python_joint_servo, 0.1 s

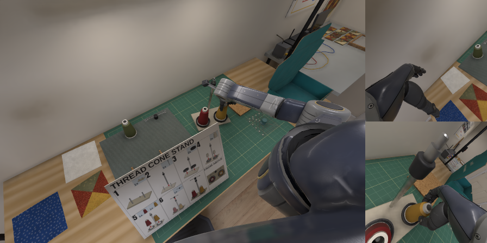R joints 65 68 -103 79 31 -72 91, 520 -444 112, -1 0 -100, 50 -86 0, 34, tips 14 21 124, 24 70 126, 5 70 125, -10 43 56, -22 42 51. L joints 80 69 -55 109 67 -93 14, 443 379 371, 0 0 -100, -100 0 0, 96, tips 15 12 123, 21 -106 124, 4 -106 125, -13 -107 122, -28 -104 102. Torso joints 745. Base. Head -23 54. Camera 101 -28 736, 54 -23 -81, -39 -92 0
right.servo_j([1.128, 1.178, -1.791, 1.383, 0.540, -1.249, 1.593])
right.gripper.move(0.034)
right.move_thumb(0.014, 0.021, 0.124)
right.move_index(0.024, 0.070, 0.126)
right.move_middle(0.005, 0.070, 0.125)
right.move_ring(-0.010, 0.043, 0.056)
right.move_little(-0.022, 0.042, 0.051)
left.servo_j([1.394, 1.212, -0.958, 1.896, 1.178, -1.621, 0.246])
left.gripper.move(0.096)
left.move_thumb(0.015, 0.012, 0.123)
left.move_index(0.021, -0.106, 0.124)
left.move_middle(0.004, -0.106, 0.125)
left.move_ring(-0.013, -0.107, 0.122)
left.move_little(-0.028, -0.104, 0.102)
torso.move(0.745)
base.move(0.000, 0.000, 0.000)
head.move(-0.399, 0.948)

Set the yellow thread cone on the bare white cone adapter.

right.servo_j([1.125, 1.171, -1.800, 1.373, 0.532, -1.237, 1.601])
right.gripper.move(0.019)
right.move_thumb(0.016, 0.041, 0.119)
right.move_index(0.023, 0.059, 0.123)
right.move_middle(0.005, 0.061, 0.122)
left.servo_j([1.395, 1.210, -0.959, 1.896, 1.177, -1.620, 0.245])
head.move(-0.396, 0.947)
